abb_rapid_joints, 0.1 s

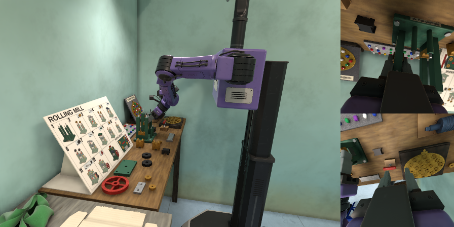R joints 82 71 86 117 53 96 -161, 439 -290 151, 1 1 -100, -1 -100 -1, 41. L joints 91 -12 57 83 -109 -80 -42, 508 -122 93, 68 -1 -73, 1 100 0, 26. Torso joints 823. Base. Camera 214 1000 452, 13 -96 -25, -99 -15 4
T_ROB_R: MoveAbsJ [81.6,71.1,85.9,117.1,52.9,95.8,-161.4], vmax, fine, tool0;
T_ROB_R: g_MoveTo 40.9;
T_ROB_L: MoveAbsJ [90.8,-11.9,56.5,82.5,-108.9,-79.9,-42.3], vmax, fine, tool0;
T_ROB_L: g_MoveTo 26.0;
Set_torso [823.2];
Set_base [0.0,0.0,0.0];

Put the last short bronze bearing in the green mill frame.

T_ROB_R: MoveAbsJ [81.7,71.2,85.9,117.2,52.9,95.9,-161.4], vmax, fine, tool0;
T_ROB_L: MoveAbsJ [88.4,-13.1,54.8,80.2,-110.5,-78.8,-41.7], vmax, fine, tool0;
T_ROB_L: g_MoveTo 23.8;
